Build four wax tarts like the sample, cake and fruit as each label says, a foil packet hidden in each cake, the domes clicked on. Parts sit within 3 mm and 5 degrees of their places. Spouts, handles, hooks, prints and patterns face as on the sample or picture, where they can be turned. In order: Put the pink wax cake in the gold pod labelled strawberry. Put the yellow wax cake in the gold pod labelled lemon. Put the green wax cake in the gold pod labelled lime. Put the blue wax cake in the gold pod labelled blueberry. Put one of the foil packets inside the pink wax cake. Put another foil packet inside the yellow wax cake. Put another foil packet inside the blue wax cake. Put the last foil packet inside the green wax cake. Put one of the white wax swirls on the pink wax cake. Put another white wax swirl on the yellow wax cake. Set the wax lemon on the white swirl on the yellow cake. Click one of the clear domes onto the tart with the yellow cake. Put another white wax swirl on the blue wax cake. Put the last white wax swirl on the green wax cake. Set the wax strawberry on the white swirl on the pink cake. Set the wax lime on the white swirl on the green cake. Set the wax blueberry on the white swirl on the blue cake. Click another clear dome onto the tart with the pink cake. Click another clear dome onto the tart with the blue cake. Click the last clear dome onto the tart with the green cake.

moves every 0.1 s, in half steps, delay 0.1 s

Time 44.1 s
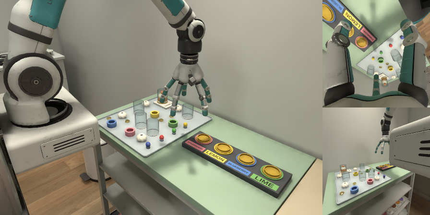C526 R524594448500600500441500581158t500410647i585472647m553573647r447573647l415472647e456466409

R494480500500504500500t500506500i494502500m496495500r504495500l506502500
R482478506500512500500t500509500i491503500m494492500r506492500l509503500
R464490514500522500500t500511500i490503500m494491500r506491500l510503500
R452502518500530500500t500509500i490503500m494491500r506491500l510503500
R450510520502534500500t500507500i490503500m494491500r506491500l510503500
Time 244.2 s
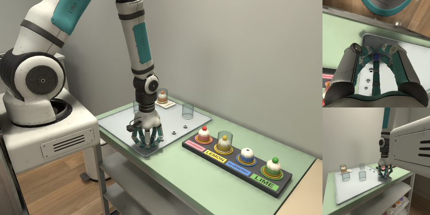C526 R488638449500600500496500600027t500478646i521493647m513517647r487518647l479493646e466478429

Rt500505500i494502499m496495499r503496499l504501500
Ri494502500m497495500r503496500l504501500
Rt500505500m497496500r503496500l504501500
Rt500501499i497501498m499498498r501498498l502501498
R500500498t500504497i493502495m496495495r504494495l506502496
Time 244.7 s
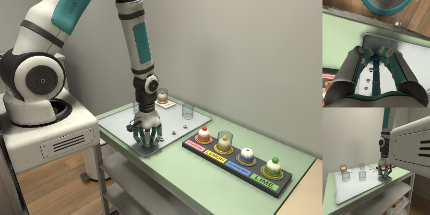C526 R488638449500600500496500600016t500484647i514495648m509512648r491513648l484495647e466478428

hold
R500496498i494502496m497496497r504495497
R500482496
R506466494
R530456488
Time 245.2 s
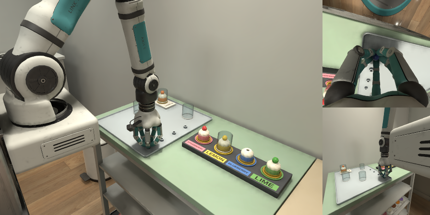C526 R489636449500600500496500600015t500484646i514495646m509512646r491513646l484495646e464476426

R556454483
R576458475
R586464471
R590468471
R592472471
